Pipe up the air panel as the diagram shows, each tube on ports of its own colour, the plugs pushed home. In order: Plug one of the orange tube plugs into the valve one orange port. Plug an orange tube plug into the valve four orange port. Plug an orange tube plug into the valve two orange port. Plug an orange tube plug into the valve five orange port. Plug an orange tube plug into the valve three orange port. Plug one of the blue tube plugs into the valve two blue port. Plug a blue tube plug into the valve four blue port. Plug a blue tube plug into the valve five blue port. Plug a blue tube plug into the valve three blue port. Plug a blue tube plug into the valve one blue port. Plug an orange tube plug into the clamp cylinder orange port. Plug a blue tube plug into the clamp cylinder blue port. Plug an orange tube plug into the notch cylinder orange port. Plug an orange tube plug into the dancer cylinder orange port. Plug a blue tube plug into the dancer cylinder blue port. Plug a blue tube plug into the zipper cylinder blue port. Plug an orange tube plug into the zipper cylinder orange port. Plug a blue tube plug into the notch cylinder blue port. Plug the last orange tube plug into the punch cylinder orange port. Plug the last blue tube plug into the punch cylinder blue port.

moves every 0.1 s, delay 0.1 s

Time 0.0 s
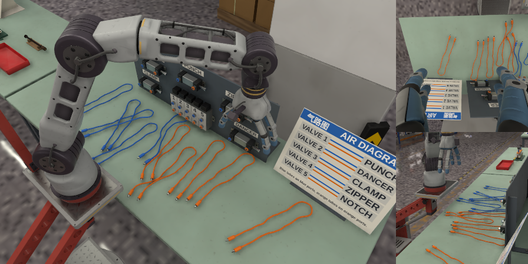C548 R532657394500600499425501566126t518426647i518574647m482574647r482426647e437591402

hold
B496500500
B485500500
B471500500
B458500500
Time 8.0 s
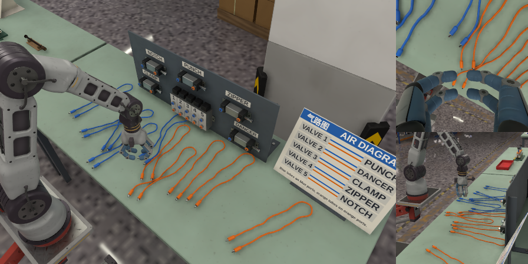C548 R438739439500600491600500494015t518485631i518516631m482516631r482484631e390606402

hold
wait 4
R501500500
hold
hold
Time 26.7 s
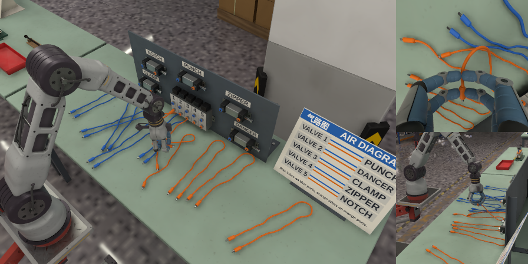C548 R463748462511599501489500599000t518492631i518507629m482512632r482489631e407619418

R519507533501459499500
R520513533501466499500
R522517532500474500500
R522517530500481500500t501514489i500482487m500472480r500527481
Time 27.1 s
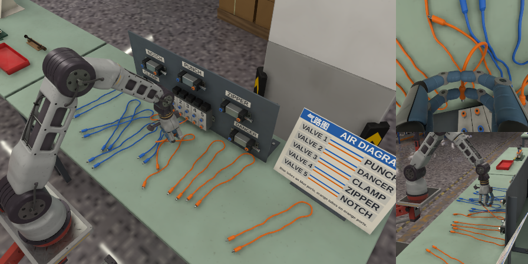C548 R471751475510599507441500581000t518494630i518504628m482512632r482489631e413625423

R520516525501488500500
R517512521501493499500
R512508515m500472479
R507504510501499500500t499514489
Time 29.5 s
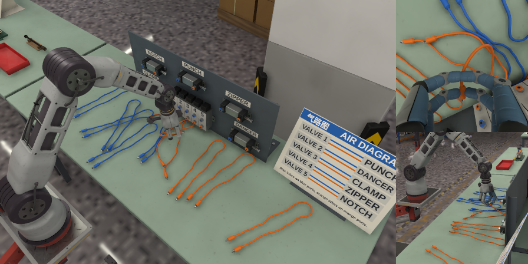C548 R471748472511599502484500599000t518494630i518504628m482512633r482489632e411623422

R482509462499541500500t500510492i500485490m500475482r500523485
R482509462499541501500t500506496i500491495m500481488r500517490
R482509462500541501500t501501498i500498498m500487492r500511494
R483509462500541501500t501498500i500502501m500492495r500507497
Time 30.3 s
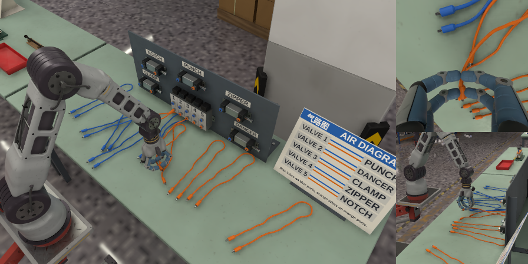C548 R454756438505600492589499546000t519492630i518506629m482512633r482489633e407616411

R483509462500540500500t500513490i500482486m500473480r500526480
R483510463500539500500i500484488r500526481
R485513468500534500500t500507496i500489493m500479486r500521486
R490518478500523500500t499502499i500495497m500484491r500515491
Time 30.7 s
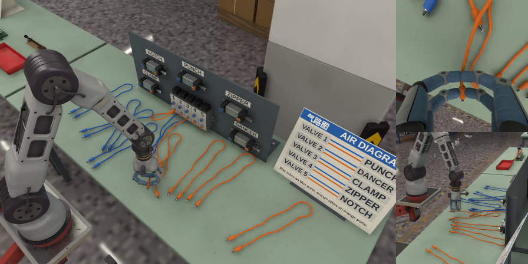C548 R446761420499600492598500481000t519494628i518505628m482511633r482489633e409614403

R495520489500513500500t499497501i500502501m500491495r500509495
R498518496t500496501i500503501m500492496r500507496
R500513499i500503501
R500508500t500501499i500499499m500489494r500510494
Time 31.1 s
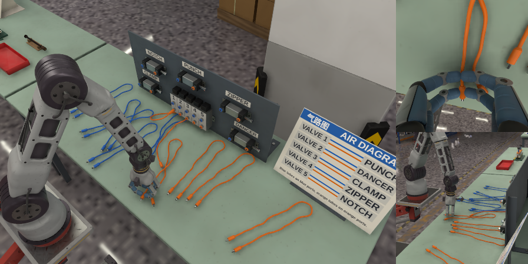C548 R443768415497600492593500464000t518491629i518506628m482511633r482489633e414618404

Rm500490494
R500502500t500498501i500503501m500496496r500505496
Rt500492501i500510502m500503497r500498497
R500502500t500490502i500512503m500506498r500495498
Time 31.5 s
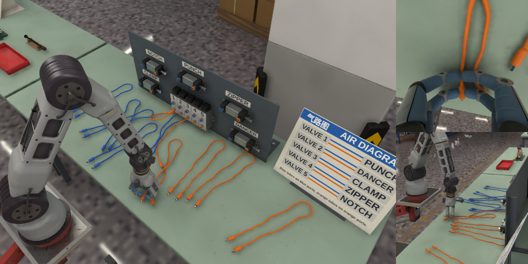C548 R443770415498600492593499464000t518491629i518507628m482511632r482488633e416619405

Rm500507499r500494498
Rt500497501m500507501r500495500
Rm500503501r500498500
Ri500501500
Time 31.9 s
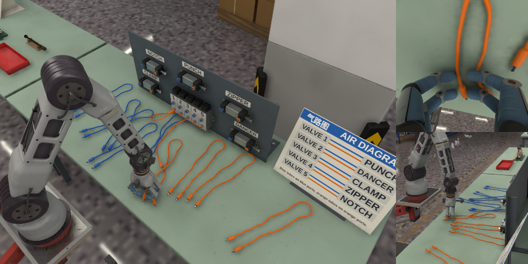C548 R443770415497600492593500464020t518482631i518518631m482517630r482483630e416619405

Rt500501500i500499500
R500501500i500499500
Rt500501500
R500502500i500499500
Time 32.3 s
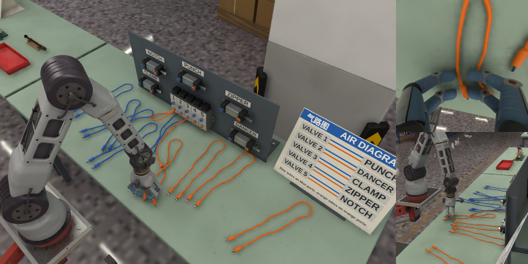C548 R443770415498600492593500464019t518482631i518517631m482518630r482483630e416619405

Rm500500501
R500503500m500500501
hold
hold
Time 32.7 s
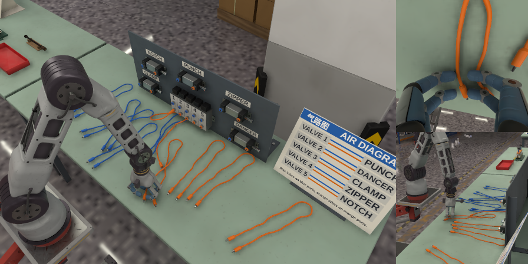C548 R443770415498600492593499464018t518483631i518517630m482517630r482483630e416619405

R500503500500500501500
hold
hold
Rt500502500i500497500m500499501r500502500
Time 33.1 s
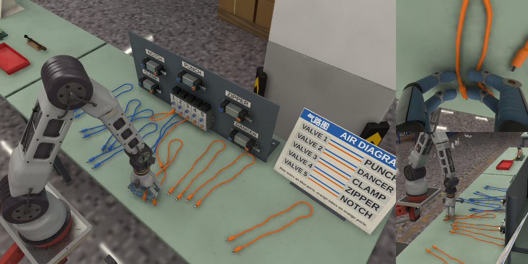C548 R444770415498600491593499464018t518483631i518517630m482516630r482483630e416619406

Rt500505499i500495500m500496500r500505500
Rt500505499
Rt500504500i500495500m500496500r500505500
Rt500499500i500498499m500499500r500501500
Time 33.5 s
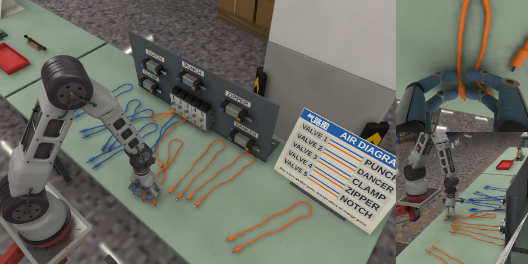C548 R444771415498600492593499464011t518487630i518514631m482512630r482487630e416619406

Rt500503498i500493497m500494497r500506497
Rt500507496i500488494m500488494r500512494
Rt500509495i500486493m500486492r500514492
Rt500506497
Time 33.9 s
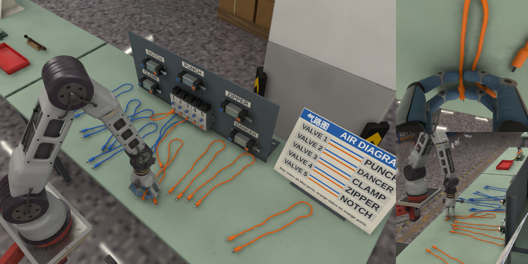C548 R444771415498600492593499464003t518490629i518509628m482511630r482487630e417619405

Ri500492496m500487493r500513493
Rt500506497i500491495m500486493r500515492
Rt500507497i500490495m500485493
Rt500507496m500485492r500516491
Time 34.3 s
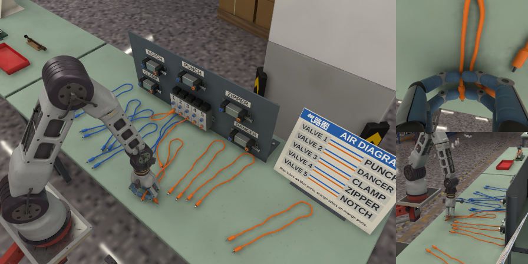C548 R444771415497600492593500464001t518491629i518507628m482511630r482488630e417619405

R500499500i500489494m500484491
R500494500t500507496
R499484500r500516491
R499477500i500489494r500517491
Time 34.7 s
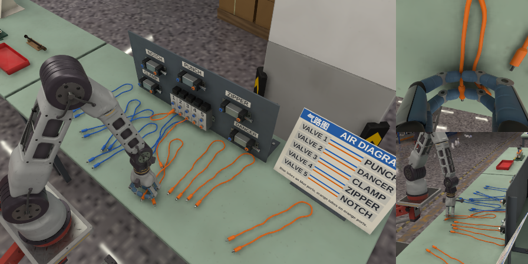C548 R443767415497600492593500464000t518491630i518507629m482511631r482488631e414617404

R500480500t500508495
R501487501i500488493
Rm500483490r500517490
R500498500
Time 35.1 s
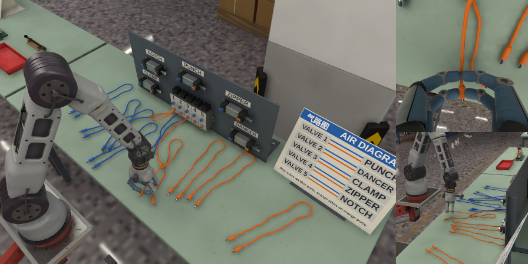C548 R444761415497600492593500464000t518491630i518507629m482511631r482488632e409614401

hold
hold
R501500502500498500500
R502498505500494500500t500513491i500482488m500477484r500523484
R505494513500484500500t500514490i500480486m500475482r500525482
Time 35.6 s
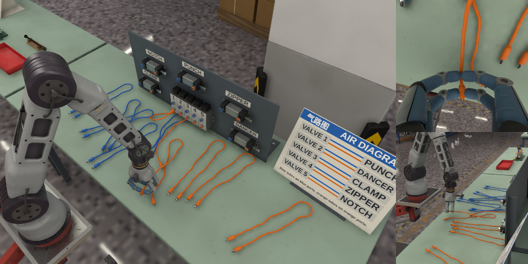C548 R444761416497600492594500465000t518491630i518507629m482511631r482488632e409614401

R509491522500473500500i500480485r500526481
R514487533500461500500t500515489i500479485m500474481
R517484540501453500500
R518483543501449501500
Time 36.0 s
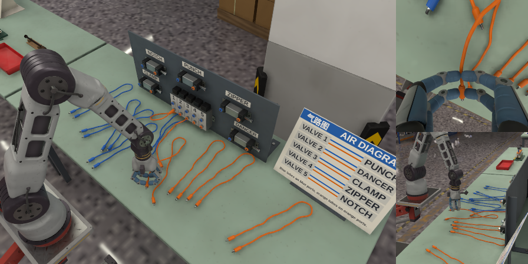C548 R449756427502600491599500513000t518491630i518507629m482511631r482488632e405613406

R518484542500447501500r500527481
R518488541501447500500
R517491540501447500500
R517494539501446500500m500473481r500527480
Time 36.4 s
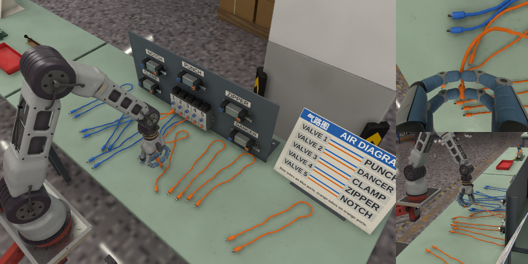C548 R457750446507600495560500580000t518491631i518506629m482511631r482488632e405615412

R517495538501446500500
R517497538501447500500t500516489
R517499538501449500500
R519504538500454500500t500516488i500479484m500473480
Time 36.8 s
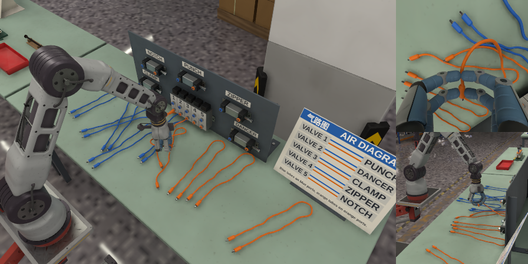C548 R464748461508600500493500600000t518491631i518506629m482511632r482488632e408619417

R521509537500460500500
R522515535501469500500i500478484r500528480
R522518533501477499500
R521518529501485499500
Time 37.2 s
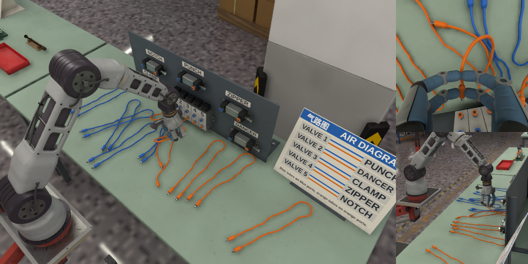C548 R474752478506600505435500576000t518492631i518506630m482511632r482488632e417631428

R519514524501491500500m500472479
R515509517501496500500r500528479
R510505512
R505501506500499499500
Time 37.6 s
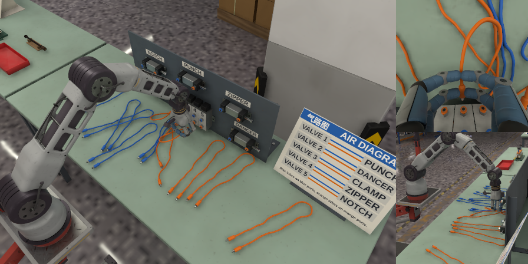C548 R481758488505600506426500567000t518492631i518506630m482511633r482488633e422639433

R501501502
R500500501
hold
hold
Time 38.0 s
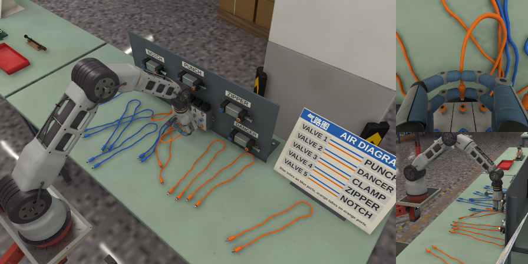C548 R482758489506600506426501567000t518492631i518506630m482511633r482488633e423640434

hold
hold
R501500501
R503499503500500501500
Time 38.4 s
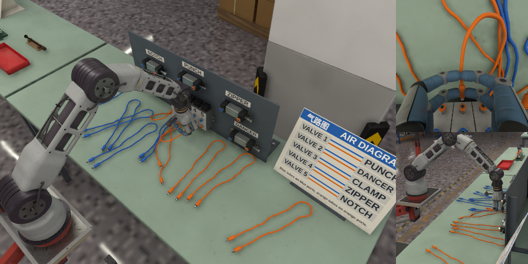C548 R482758489506600506426501567000t518492631i518506630m482511633r482488633e422640434

R505499505499499501500
R507499507499498501500t500516487
R506499508
R506500507
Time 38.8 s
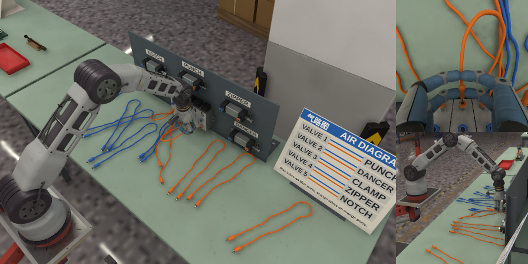C548 R484758491505600505424500566000t518492631i518506630m482511633r482488633e424642435

R505500506
R506500507500500500500t500515488
R506500507
R507501508
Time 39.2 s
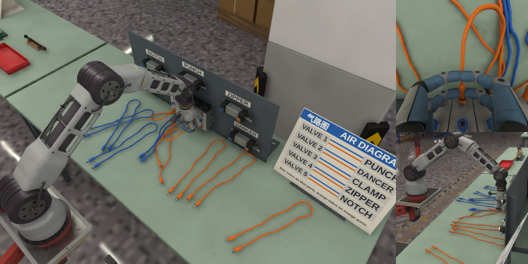C548 R486757493504600505424500565000t519493631i518503628m482511632r482488633e425645436

R507501508
R505501507t500514489
Rm500472479
R503500504
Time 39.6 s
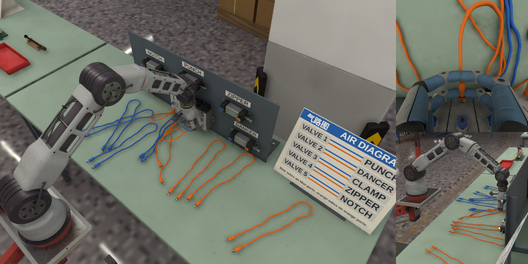C548 R487758495504600505424500565000t519494630i518503628m482511632r482488633e426646437

R503500503
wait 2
R501500501
R500500500
R500500499
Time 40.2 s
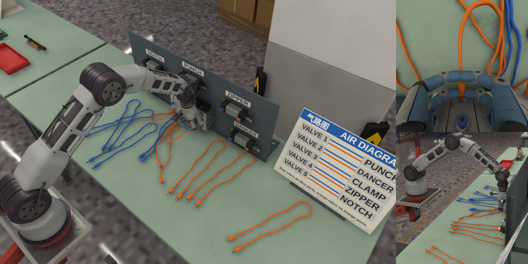C548 R488758495504600505424500565000t519494630i518503628m482511632r482488633e426646437

R499500499
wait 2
Rt500512491i500483488m500475482r500526481
R500500499t500504496i500494495m500485490r500515489
Rt500494500i500507501m500499497r500502496
Rt500491500i500512502m500505498r500496497
R500499500t500491501
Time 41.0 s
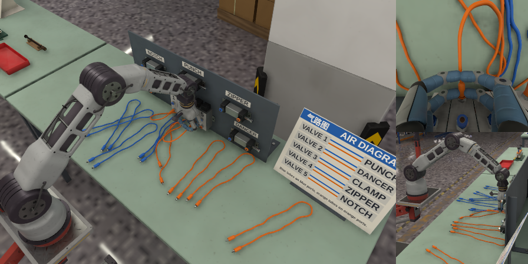C548 R488758495504600505424500565003t519489630i518508629m482512631r482488631e426646437

R499497500t500495501m500505499r500496499
R497494498500501500500m500502500r500498500
R495491494500504500500
R489487487500510500500t500501500r500500501
